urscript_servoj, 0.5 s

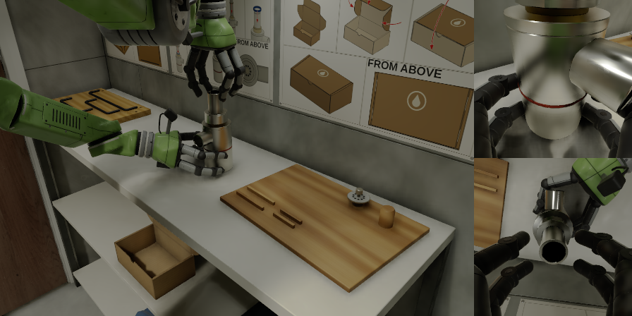R joints -17 23 30 54 130 135 63, 587 -43 187, 1 1 -100, 11 99 1, 47, tips 18 -32 147, 18 31 147, -18 31 146, -18 -31 146. L joints -8 11 11 33 119 -51 -22, 585 -40 32, 60 -75 -27, -78 -62 0, 56, tips 18 37 146, 18 -35 146, -18 -36 146, -18 38 146. Torso joints 848. Base. Camera -93 -475 426, 78 44 -45, 48 -88 -3
servoj([-0.2953, 0.4032, 0.5205, 0.9385, 2.2733, 2.3477, 1.1027]) # right
rq_move(161) # right
set_thumb([0.018, -0.032, 0.147]) # right
set_index([0.018, 0.031, 0.147]) # right
set_middle([-0.018, 0.031, 0.146]) # right
set_ring([-0.018, -0.031, 0.146]) # right
servoj([-0.1379, 0.1847, 0.1962, 0.5780, 2.0697, -0.8846, -0.3830]) # left
rq_move(142) # left
set_thumb([0.018, 0.037, 0.146]) # left
set_index([0.018, -0.035, 0.146]) # left
set_middle([-0.018, -0.036, 0.146]) # left
set_ring([-0.018, 0.038, 0.146]) # left
set_torso([0.848])
set_base([0.000, 0.000, 0.0000])

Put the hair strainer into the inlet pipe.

servoj([-0.2199, 0.0763, 0.8136, 1.0845, 2.1508, 2.3162, 0.3372]) # right
rq_move(219) # right
set_thumb([0.018, -0.015, 0.143]) # right
set_index([0.018, 0.009, 0.141]) # right
set_middle([-0.018, 0.010, 0.142]) # right
set_ring([-0.018, -0.009, 0.141]) # right
servoj([-0.1382, 0.1858, 0.1930, 0.5779, 2.0770, -0.8852, -0.3870]) # left
rq_move(172) # left
set_thumb([0.018, 0.005, 0.137]) # left
set_index([0.018, 0.011, 0.126]) # left
set_middle([-0.017, 0.011, 0.125]) # left
set_ring([-0.018, -0.009, 0.129]) # left
set_base([0.000, 0.000, -0.0001])
